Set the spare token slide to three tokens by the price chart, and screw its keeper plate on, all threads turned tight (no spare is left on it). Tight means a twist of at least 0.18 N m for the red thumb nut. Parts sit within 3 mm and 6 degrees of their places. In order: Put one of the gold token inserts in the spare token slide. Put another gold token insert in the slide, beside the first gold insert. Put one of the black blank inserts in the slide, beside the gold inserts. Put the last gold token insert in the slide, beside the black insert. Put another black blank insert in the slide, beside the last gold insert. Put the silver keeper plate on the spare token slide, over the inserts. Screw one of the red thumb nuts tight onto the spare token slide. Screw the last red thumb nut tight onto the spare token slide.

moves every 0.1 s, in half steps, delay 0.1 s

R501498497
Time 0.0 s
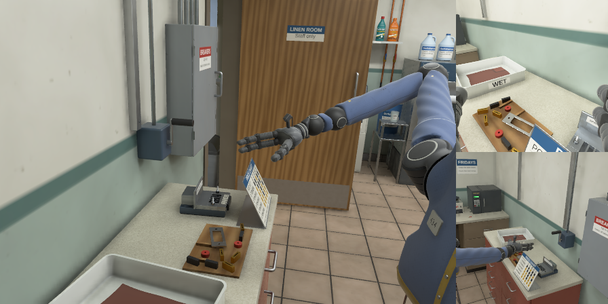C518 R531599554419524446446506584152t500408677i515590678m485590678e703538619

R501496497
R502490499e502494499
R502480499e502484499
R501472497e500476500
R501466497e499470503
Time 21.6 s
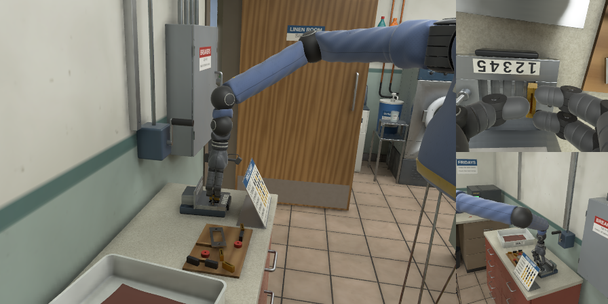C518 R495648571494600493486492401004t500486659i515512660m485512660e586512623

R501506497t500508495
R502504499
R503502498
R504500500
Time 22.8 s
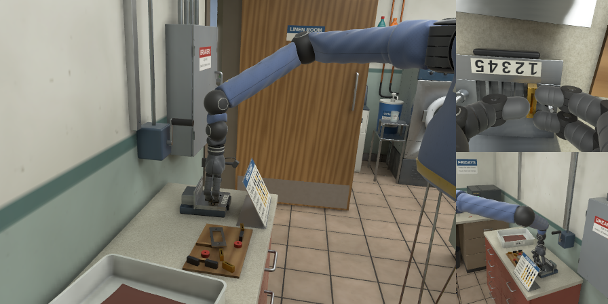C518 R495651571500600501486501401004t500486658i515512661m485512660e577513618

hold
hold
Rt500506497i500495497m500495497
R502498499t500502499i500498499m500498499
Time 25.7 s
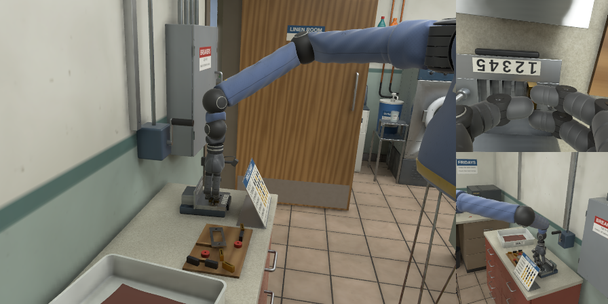C518 R495650571500600500486500401000t500490659i515507661m485507661e578513619

R503504498t500504497i500496497m500496497
R503506498t500505497i500495498m500495498
R503506501i500496498m500496498
R503508501e496502498
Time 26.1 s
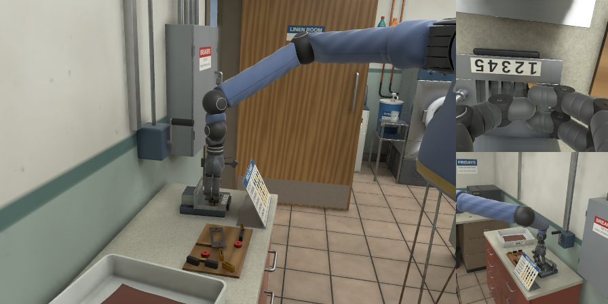C518 R495651571500600500486500401000t500492657i515505659m485505659e578513619

R503512501e492502495
R503514501
R503516501
R503520501
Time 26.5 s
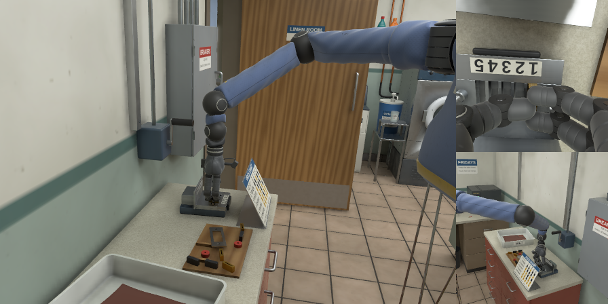C518 R494652571500600500486500401000t500492656i515504658m485504658e577513618

R504520500
R504522500
R504524500
R504526500
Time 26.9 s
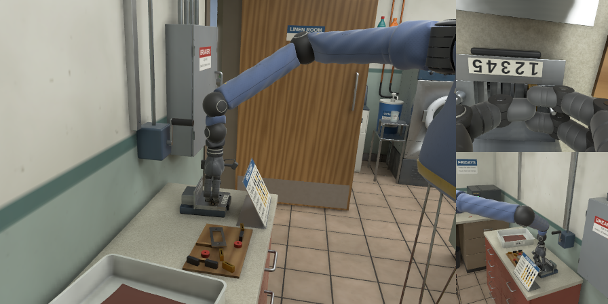C518 R494653572500600499486499401000t500492655i515504657m485504657e577513618

R504528500
R504528500
hold
R504518500
R504510500
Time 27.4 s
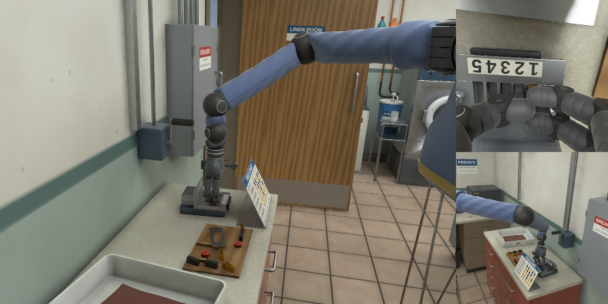C518 R494653571500600499486499401000t500492655i515503656m485503656e576514618

R504502500
R504498500
R503498498
hold
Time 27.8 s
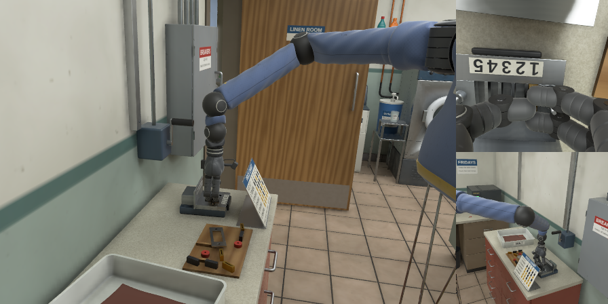C518 R494653572500600499486500401000t500493656i515504657m485504658e577513618

hold
R505492497t500502499i500499500m500499500
R505480497t500496501i500506501m500506501
R502464496t500489502i500513501m500513501
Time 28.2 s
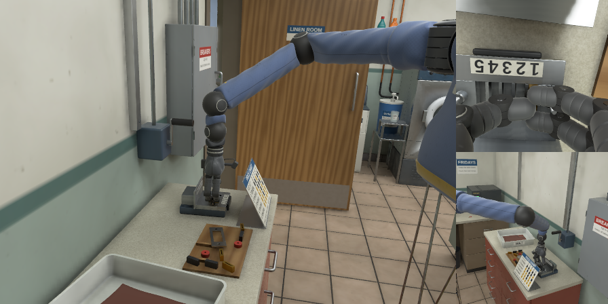C518 R495652572500600500486500401000t500492657i515504659m485504659e577513619

R503446493501502502500t500487502i500515502m500515502
R505426485502508503500i500511501m500511501e513472509
R508412471503518508500e518468513
R509412447505530516500
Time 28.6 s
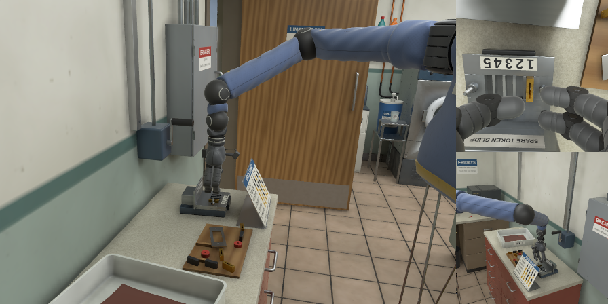C518 R495640570498600500482500402017t500480659i515519660m485519660e580509620

R512426426506538525500
R514446410504542528500
R515464405499546529500e488500496
R513478402495548525500e471502485
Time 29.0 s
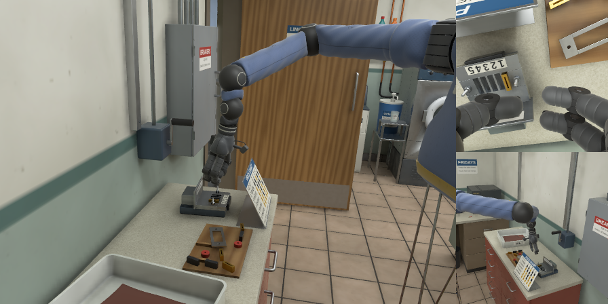C518 R496627557483598506459499409019t500479659i515520660m485520660e583505622

R511486398488548522500e465510482
R513492397483550514500e455510474
R514496399480550506500e445508466
R511500398478550500500e438508459
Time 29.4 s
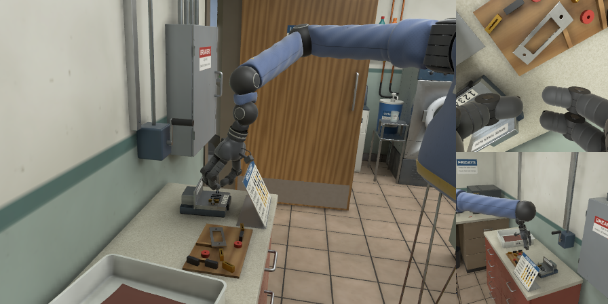C518 R498624534471595507428483433019t500479659i515520660m485520660e575506617

R511508398480548494500e434514452
R509512399481546486500e427512445
R509520399482544479500e426516433
R508540405487542473500e423530428
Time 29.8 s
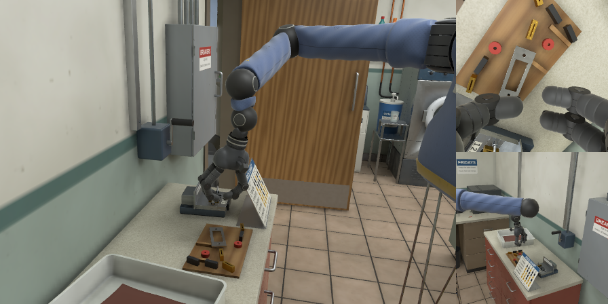C518 R500626513479598503408481464019t500479659i515520660m485520660e559507606

R506556413491538470500e426542421
R506578435496526474500e442548435
R504584457498514485500
R504576481498506494500
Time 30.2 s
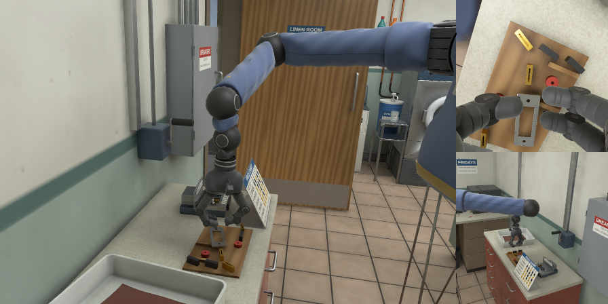C518 R502640497498600501401498488019t500479659i515520660m485520660e543515590

R505554492499502498500
R503528498
R502508499
hold
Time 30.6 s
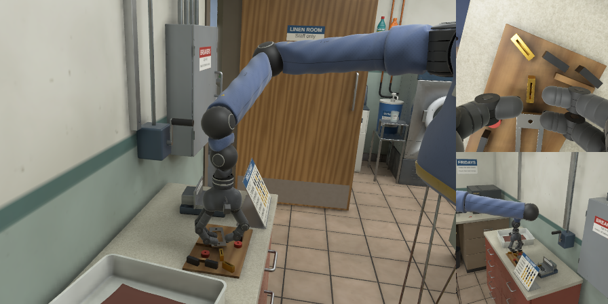C518 R502651495500600501401500489019t500479659i515520660m485520660e541523586

hold
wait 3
R502498499
hold
hold
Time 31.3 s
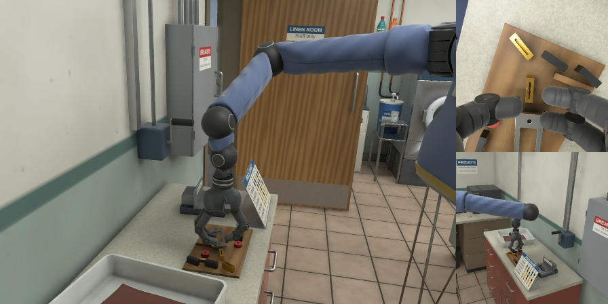C518 R502651495500600500401500489019t500479659i515520660m485520660e541523586

hold
R503508498
R503520498500502500500
R503528498
R503530498500502500500
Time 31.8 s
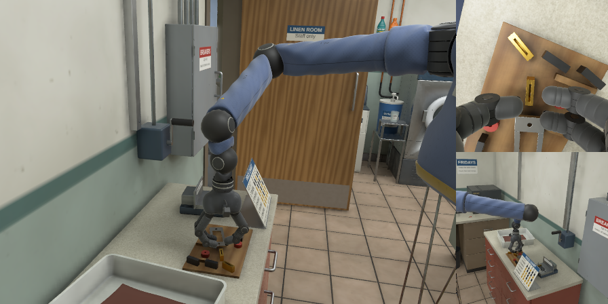C518 R502654495500600500400500490019t500479659i515520660m485520660e541524586

R503526498
R503518498
R503514498
R503510498
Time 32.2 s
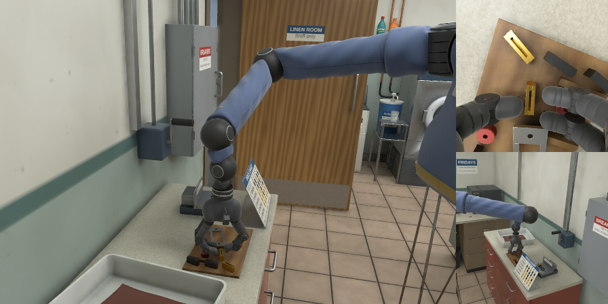C518 R502659495500600500400500491019t500479659i515520660m485520660e541528585

R502504499
hold
hold
R502498496
hold
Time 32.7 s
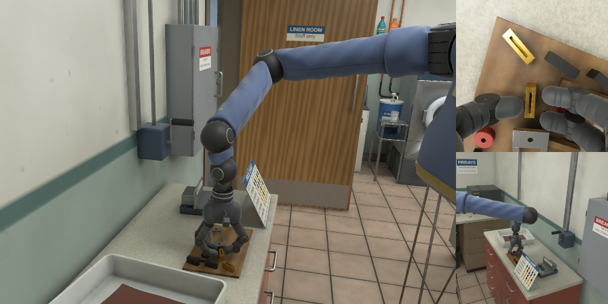C518 R502661495500600500400500491019t500479659i515520660m485520660e541529585

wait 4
Rt500506500i500495500m500495500
hold
Rt500505500i500495500m500495500
Rt500504500i500495500m500495500
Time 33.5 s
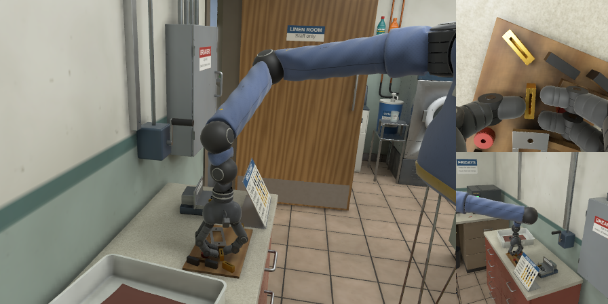C518 R502661495500600500400500491014t500481659i515518660m485518660e541529585

Rt500503500i500495500m500495500
Rt500498500i500495500m500495500
R502498496t500501498i500499499m500499499
Rt500503497
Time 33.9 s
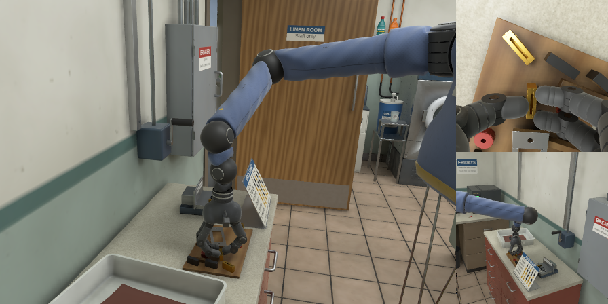C518 R502660495500600500400500491006t500484660i515513661m485513661e541529585

R503496498t500505498i500499499m500499499
R502490499
R502478499m500497499
R502462499i500497499e502480506
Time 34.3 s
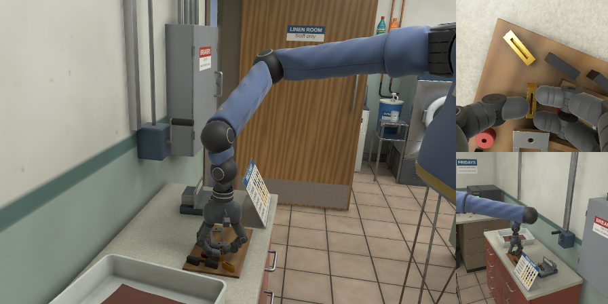C518 R502660495500600500400500491004t500486658i515513660m485513660e541529585

R503440501498496501500m500497499e506466513
R503420505499488503500t500504498e511454521
R504406517502478511500t500505497i500496498m500496498e524448537
R505402530502470518500e540446551
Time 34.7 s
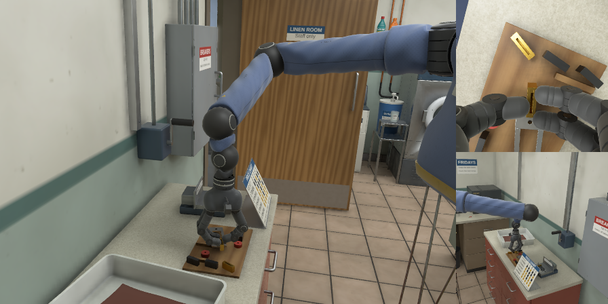C518 R502651495499600500401499489004t500486659i515512660m485512660e542522588

R504412547505464523500e555448567
R502426563507458526500t500506497i500495498m500495498e570458572
R502446574513456525500e573474570
R501460583517456523500t500507496i500494497m500494497
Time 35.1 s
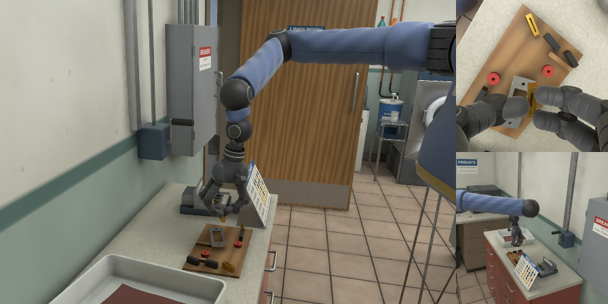C518 R502632503485599500407486466004t500486659i515512660m485512660e553511600

R500474585520456516500
R497476588521454510500e574484557
R498484589522454505500
R497488592523454499500
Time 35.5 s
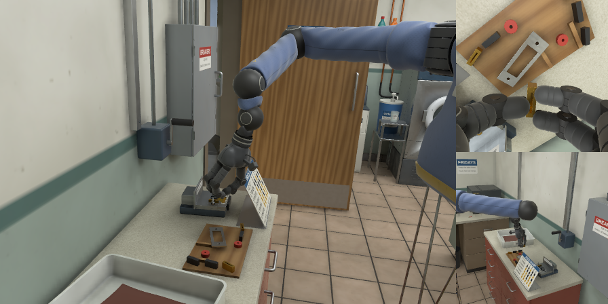C518 R501625522471595504426480436003t500486659i515512660m485512660e569507613

R498494594519454493500
R496498598515454486500e565496539
R495504600509456480500e561494532
R495510600502458477500e551498527
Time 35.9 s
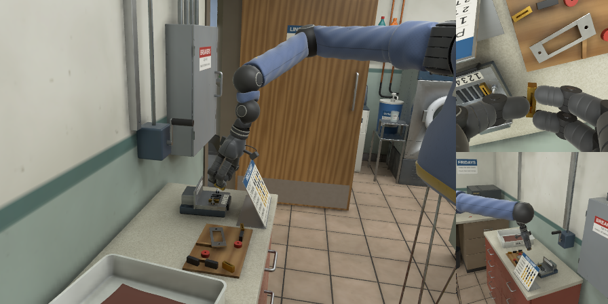C518 R500624545472596507456494411003t500486659i515512660m485512660e583506622

R494522599497462476500e542506521
R494538599492466477500e524508511
R494558584490476480500e507514503
R497572559492490488500
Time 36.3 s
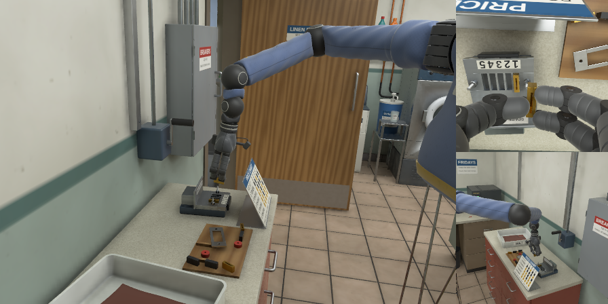C518 R499629566489599499482497402003t500486659i515512660m485512660e591506626

R499572532497498495500
R502562511
R503536501
R503514498
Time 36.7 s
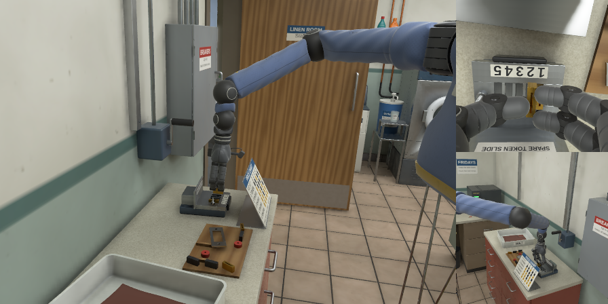C518 R498643575495600494486493401003t500486659i515512660m485512660e589511625

hold
hold
hold
hold
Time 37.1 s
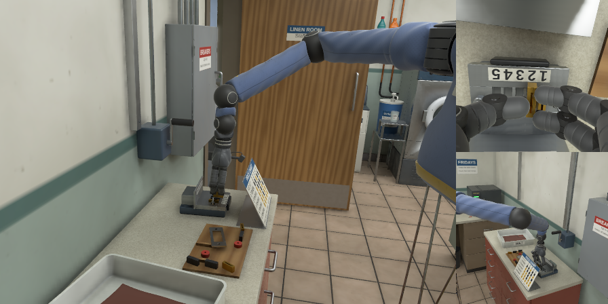C518 R499647575495600494486494401003t500486659i515512660m485512660e589512625

hold
R501494497
hold
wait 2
R494498499498498501500
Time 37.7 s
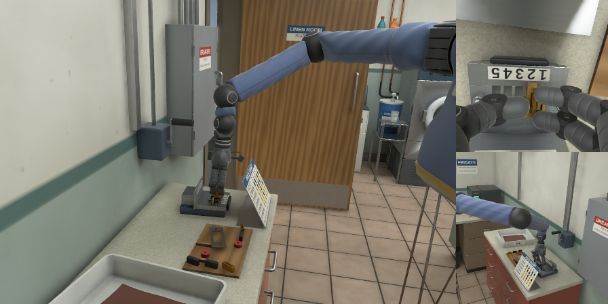C518 R498647575495600494486494401003t500486659i515512660m485512660e589512625

R488502500494498502500
R487504501492498503500
R489504502493500504500
R494506502
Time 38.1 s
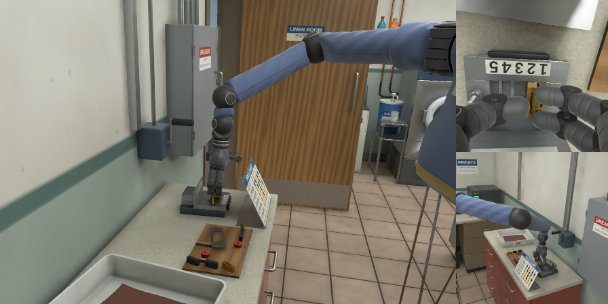C518 R496648575494599490488489401003t500486659i515512660m485512660e589512625

R499508498498500501500
R502508496
R502506496
R503502498
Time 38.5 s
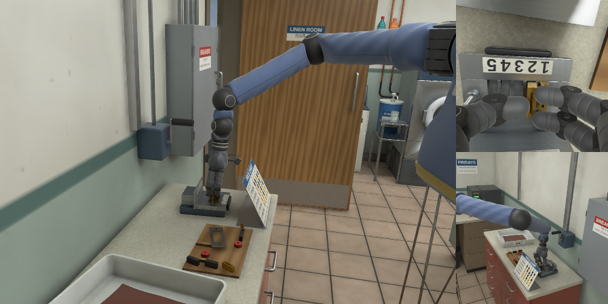C518 R495650575493599489487488402003t500486659i515512660m485512660e589514625

R504500500
hold
R504498500
R502498496507500496500
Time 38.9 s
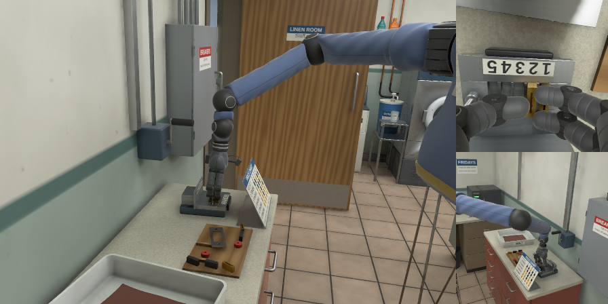C518 R495651576493599489487488402003t500486659i515512660m485512660e589514625

R501500494511500491500
R497500492514500489500
R497502492514500489500
R498502494510500494500
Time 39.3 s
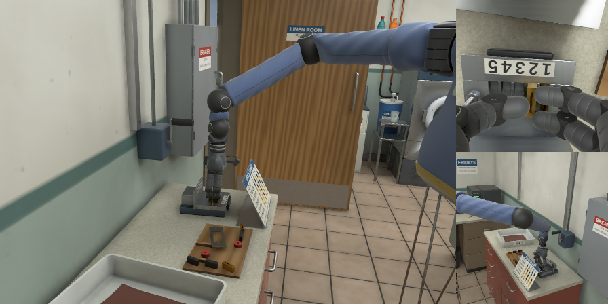C518 R495651575499600496487496401003t500486659i515512660m485512660e584514622

R500500496505500497500
R503500498
hold
Rt500506497i500495498m500495498
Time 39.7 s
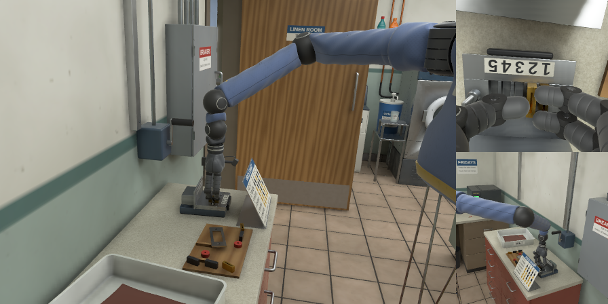C518 R495651575501600499487500401004t500486659i515512660m485512660e579513620

Rt500502499i500498499m500498499
Rt500499500i500501500m500501500
Rt500498500i500502500m500502500
Rt500496500i500504500m500504500
Ri500504500m500504500
Rt500497500
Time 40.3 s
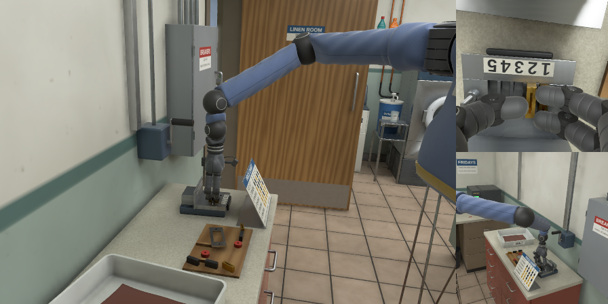C518 R495652575501600499487500401007t500483659i515514660m485513660e579514620

Rt500499500i500502500m500502500
R502494499
Rt500501500
R502494499
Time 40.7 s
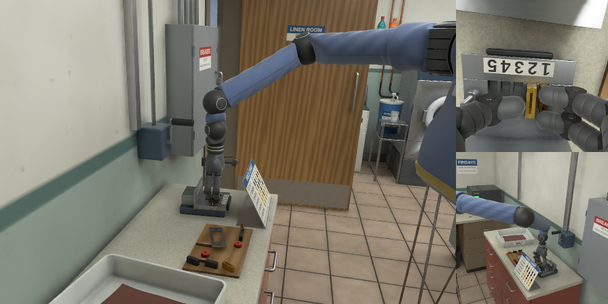C518 R495652575501600499487500401013t500481659i515517660m485517660e579514620

R503492498e493496497
R502490496
R502484496
R503482498
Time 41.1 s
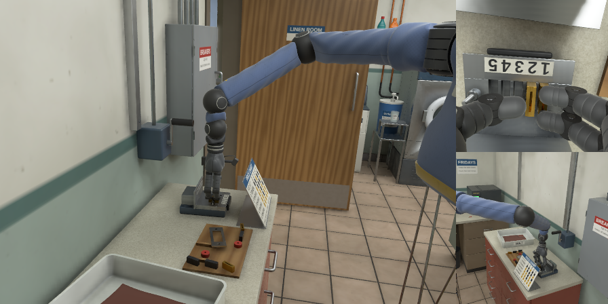C518 R495650575501600499487500401012t500482659i515517660m485517660e579512620

hold
R502494499
hold
hold
